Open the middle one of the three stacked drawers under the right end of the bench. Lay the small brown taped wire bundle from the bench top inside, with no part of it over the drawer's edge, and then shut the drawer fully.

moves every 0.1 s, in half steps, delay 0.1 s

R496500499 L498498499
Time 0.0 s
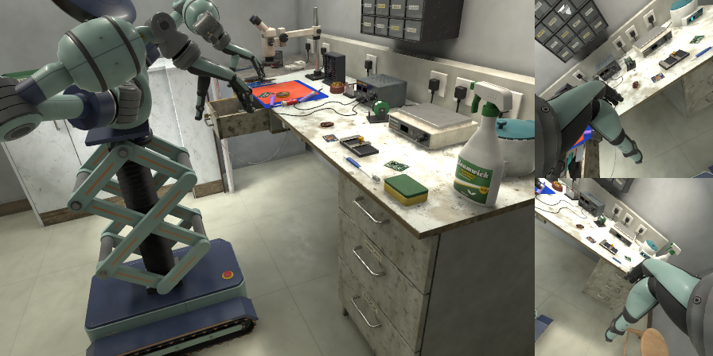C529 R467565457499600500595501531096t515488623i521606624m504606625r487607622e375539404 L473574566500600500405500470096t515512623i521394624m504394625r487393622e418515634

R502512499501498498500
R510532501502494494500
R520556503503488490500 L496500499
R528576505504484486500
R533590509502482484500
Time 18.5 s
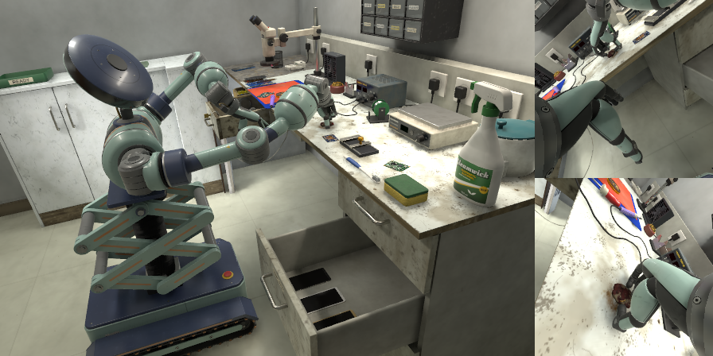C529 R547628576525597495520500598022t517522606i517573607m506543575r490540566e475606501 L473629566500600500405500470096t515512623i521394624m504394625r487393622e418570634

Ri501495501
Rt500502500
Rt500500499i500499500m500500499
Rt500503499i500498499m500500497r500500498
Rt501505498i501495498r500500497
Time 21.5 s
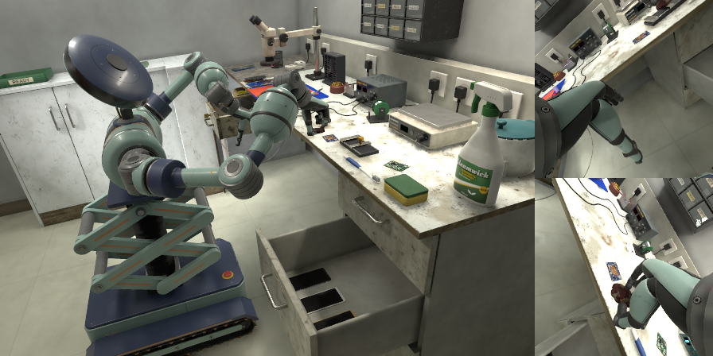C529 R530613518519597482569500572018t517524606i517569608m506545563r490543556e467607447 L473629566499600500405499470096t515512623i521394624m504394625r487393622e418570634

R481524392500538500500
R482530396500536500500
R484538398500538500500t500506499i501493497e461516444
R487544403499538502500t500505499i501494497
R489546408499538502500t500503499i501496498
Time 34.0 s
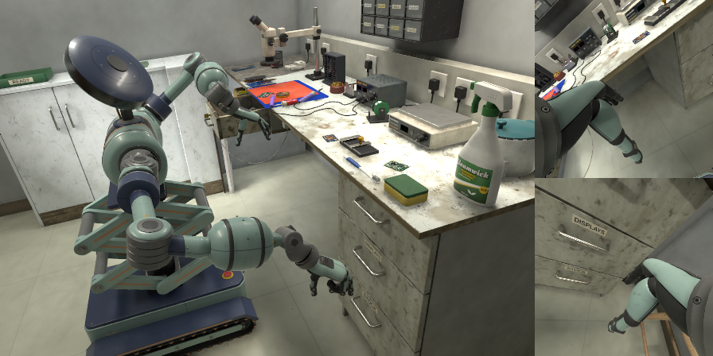C529 R524687426500600500600500492055t515499624i515595625m506543574r490540566e421618405 L473629566499600500405499470096t515512623i521394624m504394625r487393622e417570634

done
